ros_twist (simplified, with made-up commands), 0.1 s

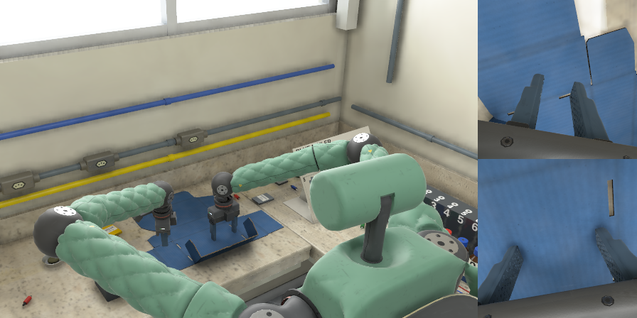R 874 -134 15, 0 0 -100, 6 -100 0, 80. L 885 97 67, 17 -10 -98, 89 -42 20, 30. Base. Camera -506 669 1121, 76 -48 -45, -53 -85 1

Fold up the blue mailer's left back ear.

right_twist: {linear: {x: 0.000, y: 0.000, z: 0.000}, angular: {x: 0.00, y: 0.00, z: 0.00}}
right_gripper: {position: 0.080}
left_twist: {linear: {x: 0.188, y: 0.097, z: -0.027}, angular: {x: 0.13, y: 0.43, z: 0.97}}
left_gripper: {position: 0.030}
cmd_vel: {linear: {x: 0.000, y: 0.000}, angular: {z: 0.00}}
